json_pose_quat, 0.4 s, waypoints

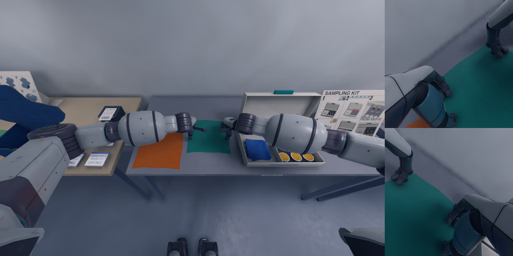R 630 -210 21, 0 0 -100, 100 8 0, 44, tips 21 26 153, 30 90 154, 6 90 154. L 636 8 20, 0 0 -100, -99 12 0, 45, tips 21 -25 153, 30 -90 154, 6 -91 154. Base. Head 0 50. Camera 134 0 672, 64 0 -77, 0 -100 0
{"right": {"position": [0.630, -0.210, 0.021], "rotation": [0.001, 0.678, 0.735, -0.002], "gripper": 0.044, "thumb": [0.021, 0.026, 0.153], "index": [0.030, 0.090, 0.154], "middle": [0.006, 0.090, 0.154]}, "left": {"position": [0.636, 0.008, 0.020], "rotation": [0.001, -0.665, 0.747, 0.001], "gripper": 0.045, "thumb": [0.021, -0.025, 0.153], "index": [0.030, -0.090, 0.154], "middle": [0.006, -0.091, 0.154]}, "base": [0.000, 0.000, 0.000], "head": [0.000, 0.873]}

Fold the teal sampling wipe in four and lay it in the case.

{"right": {"position": [0.630, -0.210, 0.016], "thumb": [0.022, 0.026, 0.153], "index": [0.029, 0.090, 0.154], "middle": [0.006, 0.091, 0.154]}, "left": {"position": [0.636, 0.008, 0.017], "rotation": [0.000, -0.665, 0.747, 0.002], "middle": [0.006, -0.090, 0.154]}, "head": [-0.002, 0.873]}
